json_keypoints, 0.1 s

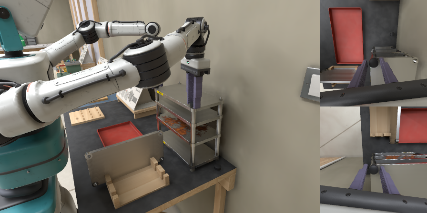R 587 -135 316, 0 0 -100, 14 99 0, 39. L 577 164 316, 0 0 -100, 98 17 0, 40. Base. Camera 192 -678 582, 39 84 -38, 89 -44 -5
{"right": {"points": [586.7, -135.0, 436.3, 582.6, -164.3, 316.3, 590.8, -105.5, 316.3]}, "left": {"points": [576.5, 164.4, 436.1, 606.2, 169.5, 316.2, 547.6, 159.2, 316.0]}, "base": [0.0, 0.0, 0.000]}

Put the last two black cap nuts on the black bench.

{"right": {"points": [586.5, -135.2, 435.5, 569.8, -159.7, 315.5, 603.4, -110.6, 315.5]}, "left": {"points": [575.8, 165.3, 436.1, 604.7, 156.6, 316.2, 547.7, 173.6, 316.0]}, "base": [-0.1, 0.0, 0.000]}
